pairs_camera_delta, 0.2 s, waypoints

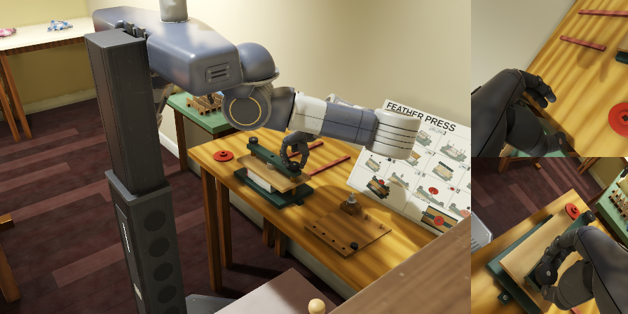R 182 23 1279, 4 86 50, -79 -28 54, 25, tips 6 28 124, 24 66 125, 6 68 125, -10 43 56, -22 42 51. L -59 -217 1562, 4 86 50, -99 12 -13, 44, tips 15 -17 124, 24 -76 125, 6 -77 125, -10 -41 66, -21 -39 59. Base. Camera 807, -3 -86 -51

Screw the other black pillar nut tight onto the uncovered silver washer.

R: position x=+1 y=+0 z=+0 rotation rx=+0.0 ry=+0.5 rz=+0.2 grip=+5 thumb thumb_x=+2 thumb_y=-2 thumb_z=+0 index index_x=-1 index_y=+4 index_z=+0 middle middle_x=-1 middle_y=+3 middle_z=+0 ring ring_x=+0 ring_y=+0 ring_z=+0 little little_x=+1 little_y=-1 little_z=+0 | L: position x=+0 y=+0 z=+0 grip=-1 thumb thumb_x=+0 thumb_y=+0 thumb_z=+0 index index_x=+0 index_y=+0 index_z=+0 middle middle_x=+0 middle_y=+0 middle_z=+0 ring ring_x=+0 ring_y=+0 ring_z=+0 little little_x=+0 little_y=+0 little_z=+0 | base forward=+0 left=+0 turn_left=+0.0
